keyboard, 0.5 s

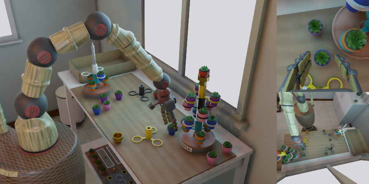R 157 918 1243, 22 97 9, 40 -1 -91, 68. Base. Camera 992, -1 50 87, 100 2 0

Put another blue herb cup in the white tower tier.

> f9 w1 x8
